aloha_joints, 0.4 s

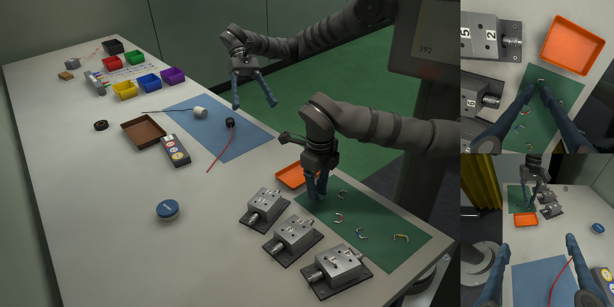R joints 6 58 15 105 134 -100 142, 487 -376 161, 37 70 -61, 93 -26 27, 124. L joints 63 -5 -54 62 100 -135 -162, 577 -66 36, -5 -3 -100, -100 -8 6, 14. Camera 1127 309 667, -48 -64 -59, -74 66 -11
[1.092, -0.090, -0.943, 1.081, 1.751, -2.359, -2.830, 0.12, 0.099, 1.004, 0.259, 1.840, 2.332, -1.741, 2.480, 1.00]

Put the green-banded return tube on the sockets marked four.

[1.091, -0.143, -0.947, 0.968, 1.692, -2.313, -2.901, 0.12, 0.098, 1.004, 0.260, 1.839, 2.333, -1.741, 2.479, 1.00]
